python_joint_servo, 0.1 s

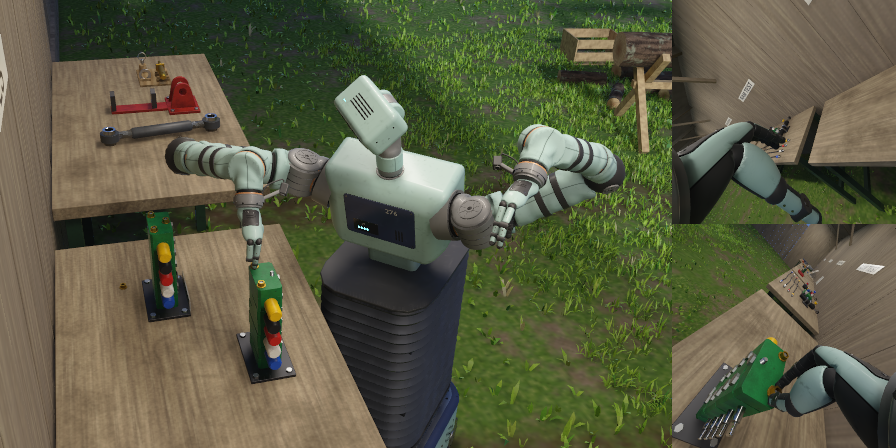R joints 106 75 -55 118 115 -91 68, 515 -130 234, 1 -1 -100, 85 52 0, 2, tips 12 30 105, 13 50 106, 6 38 58. L joints 81 136 -24 118 136 -74 49, 421 363 400, 33 0 -94, -94 0 -33, 81, tips 13 11 103, 20 -88 105, 5 -90 105. Torso joints 120. Base. Camera 1702 627 1157, -78 -37 -51, -45 89 4
right.servo_j([1.842, 1.302, -0.956, 2.064, 2.010, -1.586, 1.180])
right.gripper.move(0.002)
right.move_thumb(0.012, 0.030, 0.105)
right.move_index(0.013, 0.050, 0.106)
right.move_middle(0.006, 0.038, 0.058)
left.servo_j([1.411, 2.381, -0.417, 2.055, 2.375, -1.283, 0.862])
left.gripper.move(0.081)
left.move_thumb(0.013, 0.011, 0.103)
left.move_index(0.020, -0.088, 0.105)
left.move_middle(0.005, -0.090, 0.105)
torso.move(0.120)
base.move(0.000, 0.000, 0.000)

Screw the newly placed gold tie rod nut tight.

right.servo_j([1.842, 1.302, -0.956, 2.064, 2.010, -1.586, 1.181])
right.gripper.move(0.005)
right.move_thumb(0.013, 0.026, 0.105)
right.move_index(0.012, 0.054, 0.106)
right.move_middle(0.006, 0.038, 0.057)
left.move_index(0.020, -0.089, 0.104)
